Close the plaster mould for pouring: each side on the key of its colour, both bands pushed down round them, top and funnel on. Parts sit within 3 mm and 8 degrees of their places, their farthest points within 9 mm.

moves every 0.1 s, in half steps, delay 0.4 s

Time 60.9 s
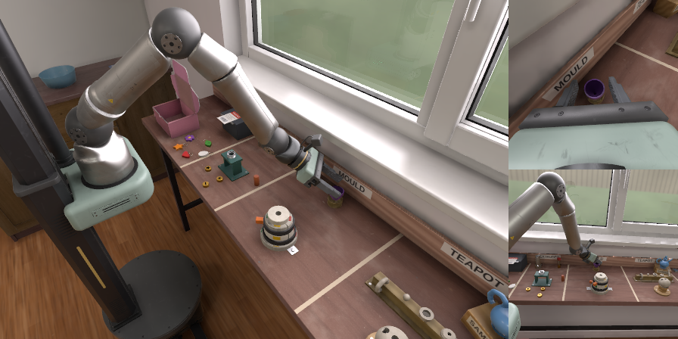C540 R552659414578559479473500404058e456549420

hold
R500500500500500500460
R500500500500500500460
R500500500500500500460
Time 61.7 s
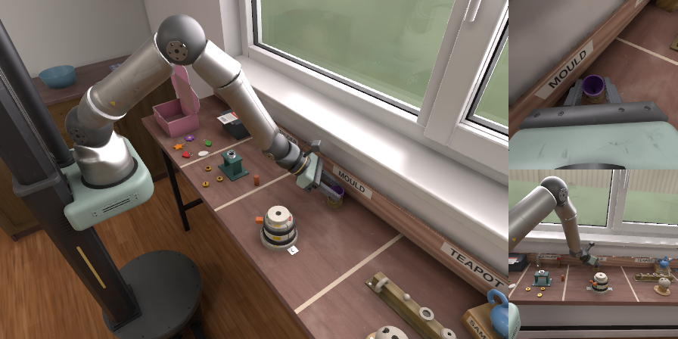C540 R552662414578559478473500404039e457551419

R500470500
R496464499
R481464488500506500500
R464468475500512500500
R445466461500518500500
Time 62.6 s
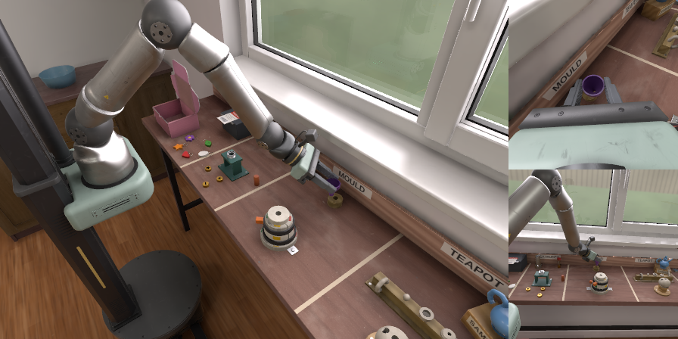C540 R544650409576559472465500406039e449541421

R420468447499526502500
R422472447500528500500
R423476450500528500500
R437488458499522502500
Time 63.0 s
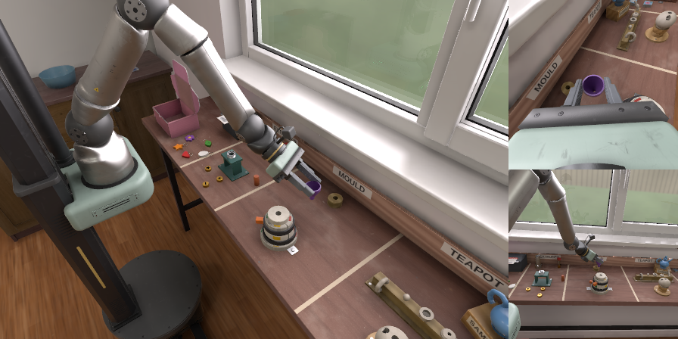C540 R529643398570559459449501414039e441533423

R457502470499516502500
R478506483500510500500
hold
hold
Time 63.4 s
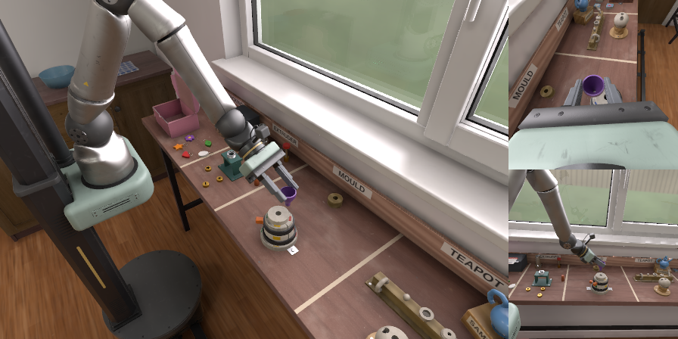C540 R510637386559559445432500427039e429525424

hold
hold
R500508500
R500516500
R500516500
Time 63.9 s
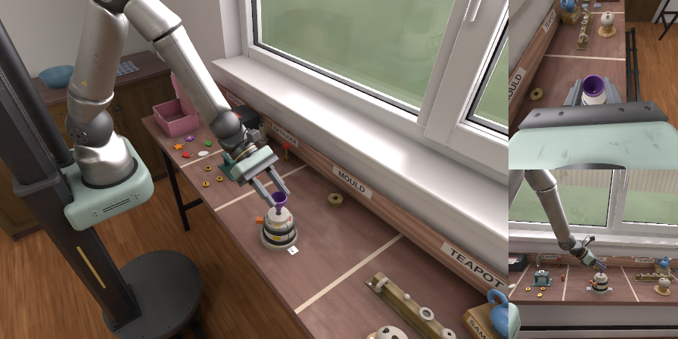C540 R508638384557559443429500430039e429525424

R499512502
R500510500
R500508500
R500504500
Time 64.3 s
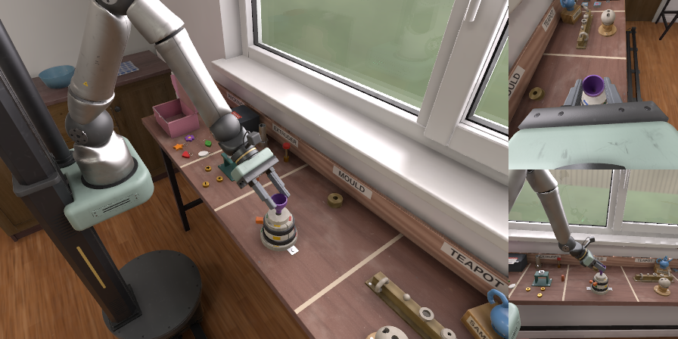C540 R508640384557559443429500430039e431526424

hold
hold
R500508500e507506492
R500516500e511510491
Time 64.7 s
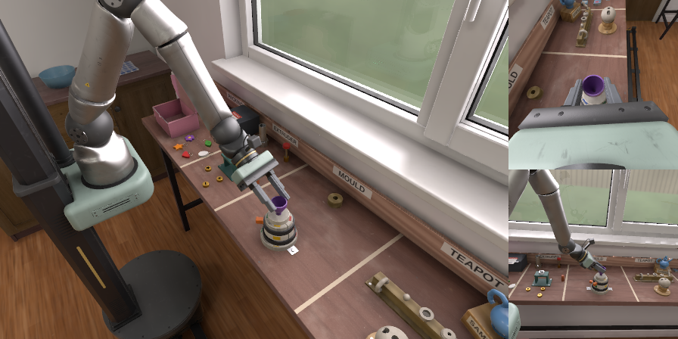C540 R507642384557559443429500430039e432527423

R501514498e512510495
R500508500500500500514e507506498
Re502502499
hold
hold
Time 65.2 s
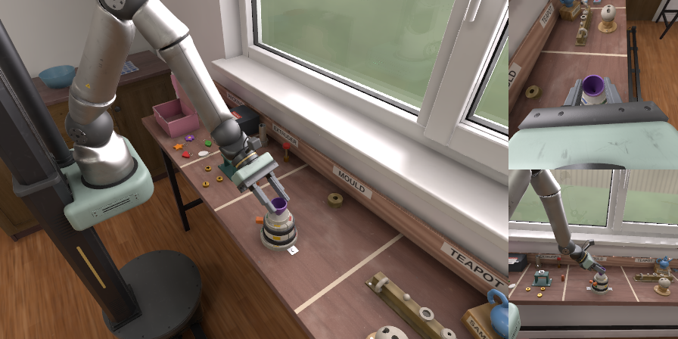C540 R507644384557559443429500430039e434529422

R499498502
R494482507
R488464513
R479448521
R473442527
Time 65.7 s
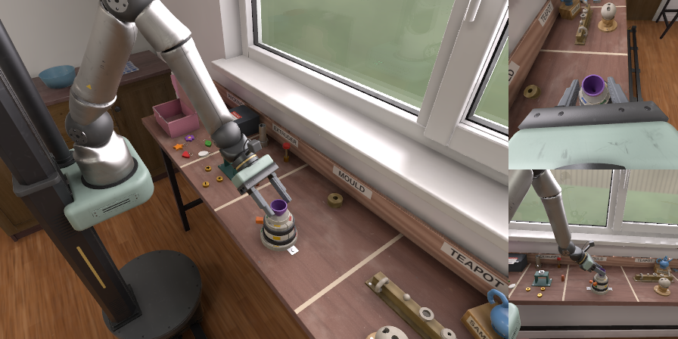C540 R507645384557559443429500430053e435529422

R475448526
R482460520
R490478512
hold
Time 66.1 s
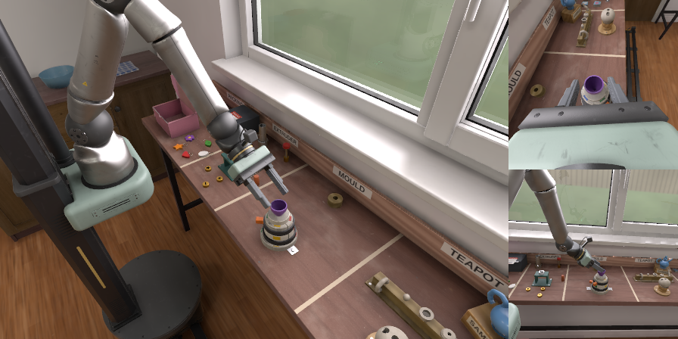C540 R505638387557559443429500430053e427524425

hold
hold
hold
hold
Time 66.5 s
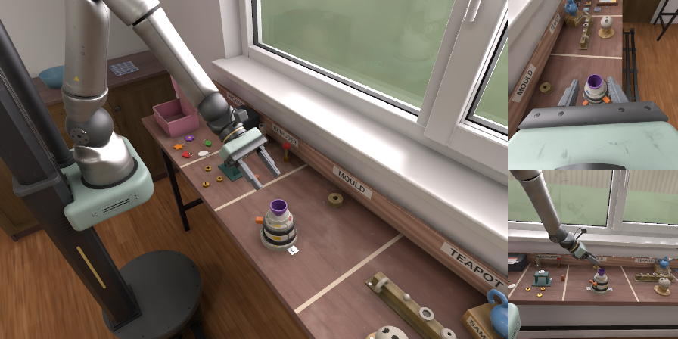C540 R500628392557559443429500430053e417519428

hold
hold
hold
hold
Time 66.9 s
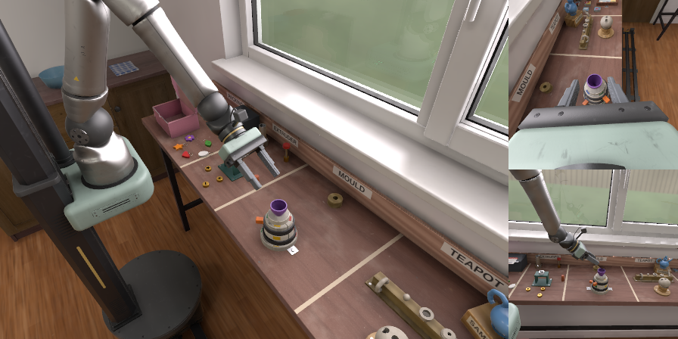C540 R500629391557559443429500430053e417519428

hold
hold
hold
hold
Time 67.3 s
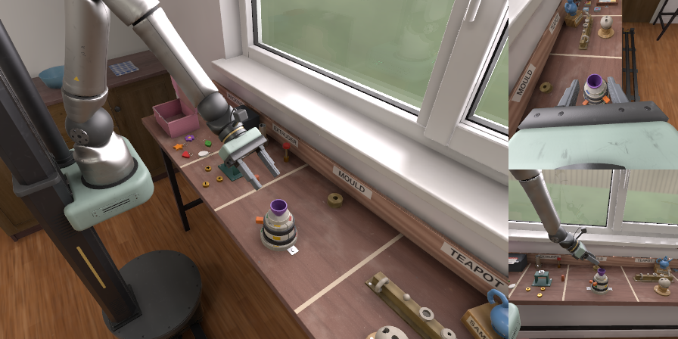C540 R500629391557559443429500430053e417519428

done
